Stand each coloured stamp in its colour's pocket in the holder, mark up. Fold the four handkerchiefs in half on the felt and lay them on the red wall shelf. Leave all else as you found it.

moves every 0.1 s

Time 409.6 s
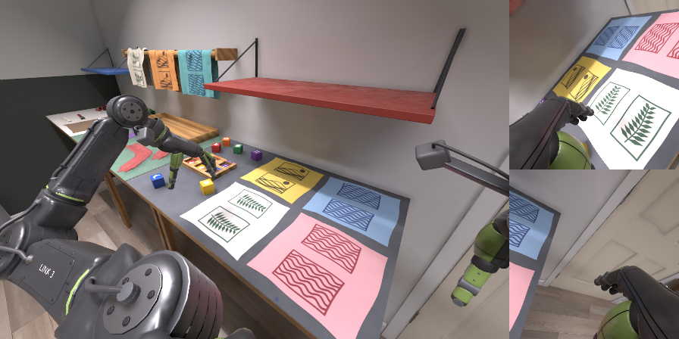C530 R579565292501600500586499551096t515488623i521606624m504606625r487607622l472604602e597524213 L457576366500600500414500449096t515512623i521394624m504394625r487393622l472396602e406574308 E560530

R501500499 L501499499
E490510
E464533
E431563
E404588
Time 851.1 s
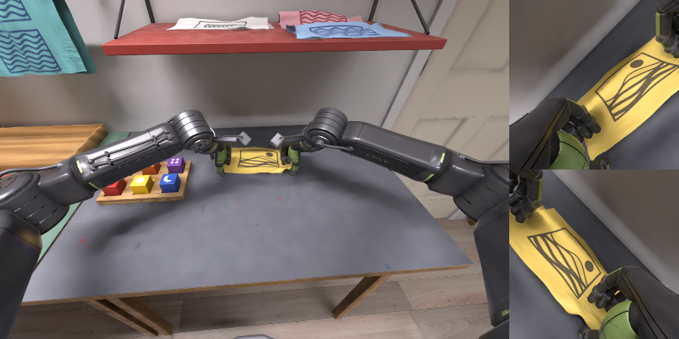C542 R527601367499600503472497596033t515523624i521571625m504571625r487572622l473574610e600562302 L476602366500600502486502401034t515477624i521429625m504429625r488429621l472426609e408564299 E496542

R500501499 L500502499
R500502499 L500501499
L499501499
R500503500 L499502500
hold
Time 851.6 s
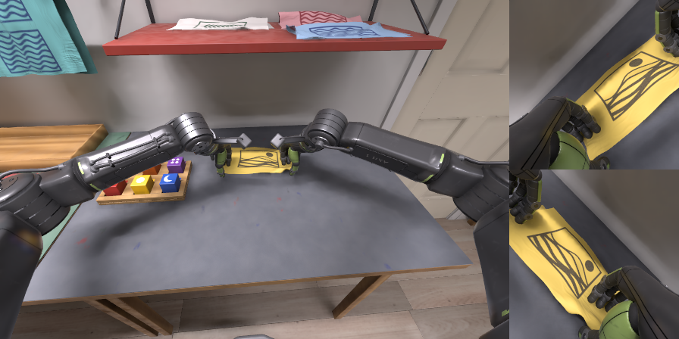C541 R528601368499600503472497596033t515523624i521571625m504571625r487572622l473574610e600562302 L476603366500600503486503401034t515478624i521429625m504429625r488429621l472426609e408565299 E496542

L500503500
hold
R500502499
hold
Rt500501500i500499500r500495500l500495500 Lr500504500l501504500
Rt501506499i500497499m500499499r500493500l500494500 L499502499t500495500i500503500m500501500r500506500l501506500
Rt501510498i500495499m500497499 Lt501490498i500505499m500503499
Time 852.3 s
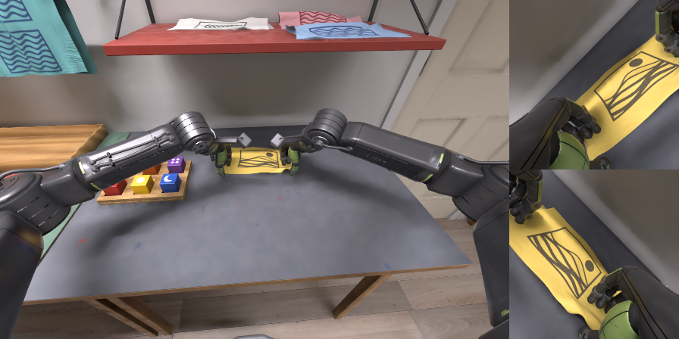C541 R528602368499600503472497596032t515523624i521569625m504571625r487567622l473569610e600562302 L476603366500600502486502401033t515477624i521430625m504429625r488433621l473431609e409565300 E496542

Lt501485497i500508498m500504499l500503500
Rt501511498i500496500 Lt501488498i500505499r500502500l500502500
Rt501513497i500494499m500496500r500499500l500499500 Lt501489497i500505499m500503499
R500502499r500498500l500498500 Lt499508502i500496501m500500501r500497500l500497500
R500502498t500503499r500497500l500497500 Li500494502m500499502
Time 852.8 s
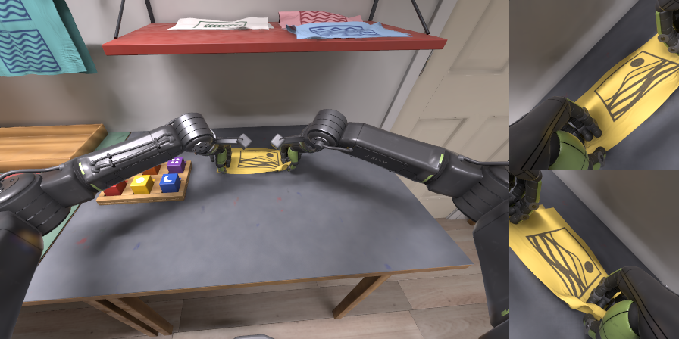C542 R528602368499600503472496596009t516539621i521561624m504566624r487564622l473567610e600562302 L476603366500600503486503401018t516467622i521436624m504433624r488434621l473432609e408565299 E496542

Rt499497501i500499500r500497500l500496500 L500501498i500493502
Rt499494503i500502501 Lt499507502m499498502
Rt499494502 Lt500506501i500496501
R500502499t500495502i500502501m500499501r500499500l500499500 Lt500506501
R500503499t500496501r500499500 Lt500502501i500501500m500500501r500505500l500505500
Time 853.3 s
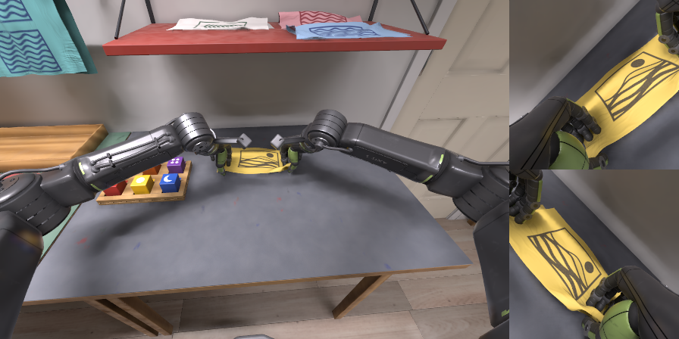C541 R528602368499600504472496596015t516534623i521562624m504565625r487561622l472563610e600562302 L476603366501600503486503401026t515473624i521430626m504433626r488432621l473430609e408565300 E496542

Rt500496501i500502501m500500501r500501500l500501500 Lt500502501i500502500r500501500l500501500
Rt500496501r500503500l500503500 Lm500501500r500503500l500503500
Rt499495502i500502501r500504500l500504500 L499502499t500496499i500505499m500503499r500505500l500505500
R500503498t499496501r500501500l500501500 Lt501491498i500507498m500504499
Rt500501500i500499500r500496500l500496500 Lt501484495i500510497m500506498
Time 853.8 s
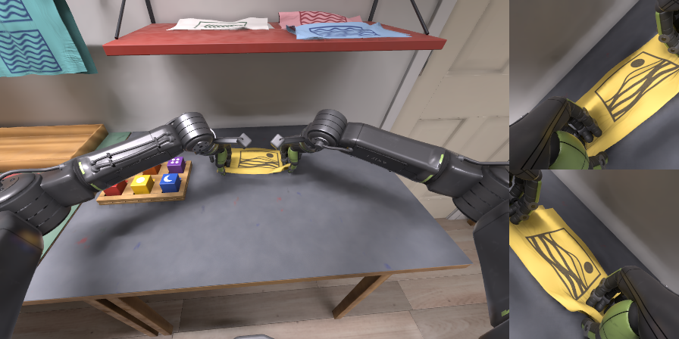C541 R528602368499600504472496596015t515533624i521563625m504565625r487564622l472566610e600562302 L476603366500600502486503401021t515471624i521436625m504435625r488438621l472436609e409565300 E496542

Rt500506499i500496499m500498500 Lt502480494i499510497m500506498r500502500l500502500
R500502498 Lt501489497i500505499
Rt500505499 Lt500496499r500502500l500502500
R500502499t500501500m500498500r500498500l500498500 L499501499t500499500m500501500r500502500l500502500
Rt500498500i500500501 Lt499502501i500501500m500500501r500503500l500503500
Rt500497501i500501501 L500502499t499504502i500500501
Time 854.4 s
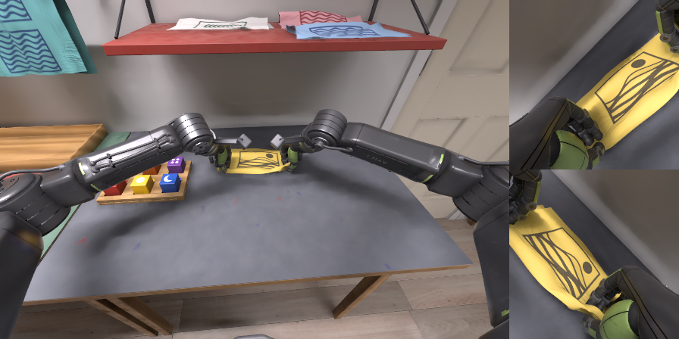C541 R528602368499600504472496596009t515537623i521559624m504563625r487558622l472560610e600562302 L476603366500600503486503401003t517459621i521442624m504441624r488442621l472440609e408565299 E496542

R500503498t500501500i500499500r500499500 Lt499501501i500501501
Rt501511497i500495498m500496499 Lt501491497i499506499m500503500r500501500l500501500
Rt502522491i499489496m500493498r500499500l500499500 Lt502479491i499512496m501507498r500502500l500501500
R500502499t503525489i499487495m500492498 Lt502478490i499513495m501508498l500502500
Ri499486495r500498500l500498500 L499502498r500502500
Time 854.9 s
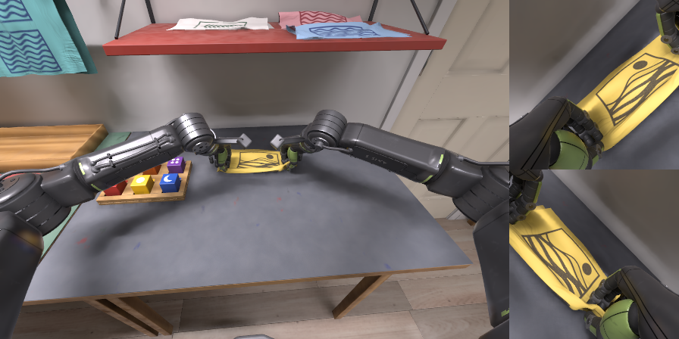C541 R527602368499600504472496596000t516543621i520558624m504559624r487557622l472559610e600562302 L476603366501600503486503401000t517456621i520443624m504443624r488445621l472442609e408565300 E496542

R501503499m500495498 Lt502481491i500514495r500502500l500502500
Rt502521490i500485495m501494498r500498500l500498500 Li500515494m500508497l500502500
L499502499t502480490r500502500
Rt502521489i499484494r500498500 L500502499i498516494m500508497l501502500
Rt502522489m500494498l500498500
